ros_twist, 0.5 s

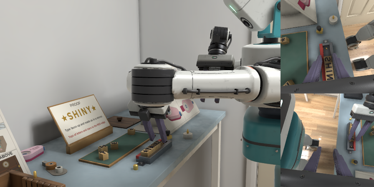R 260 -48 179, 4 50 -87, 100 -8 0, 40. L 420 59 51, -4 -49 -87, -100 8 0, 36. Base. Camera 65 996 391, 40 -90 -18, -91 -40 -3

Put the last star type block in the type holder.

right_twist: {linear: {x: 0.000, y: 0.000, z: 0.000}, angular: {x: 0.00, y: 0.00, z: 0.00}}
right_gripper: {position: 0.040}
left_twist: {linear: {x: 0.145, y: -0.104, z: 0.061}, angular: {x: -0.02, y: -0.01, z: 0.14}}
left_gripper: {position: 0.036}
cmd_vel: {linear: {x: 0.000, y: 0.000}, angular: {z: 0.000}}
